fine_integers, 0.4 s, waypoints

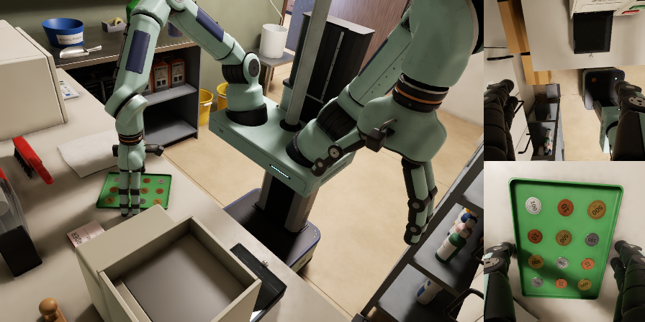R 608 -87 18, 0 0 -100, 65 76 1, 152, tips 0 -93 176, 15 90 178, -15 90 178. L 489 478 363, 0 0 -100, 0 -100 0, 152, tips 0 92 177, 15 -91 178, -15 -91 178. Camera 929 564 706, -61 -50 -62, -70 70 12
60824,-8718,1818,10915,29455,84,15230,0,-9263,17611,1517,9033,17801,-1517,9033,17800,48949,47800,36283,31414,-13,7,15230,0,9204,17656,1517,-9063,17800,-1517,-9062,17800

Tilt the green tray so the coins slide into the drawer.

60798,-8838,1351,10923,29478,45,13163,0,-7639,17678,1517,7452,17818,-1517,7460,17815,49013,47782,36283,31416,-14,-1,15230,0,9206,17655,1517,-9064,17799,-1517,-9064,17799
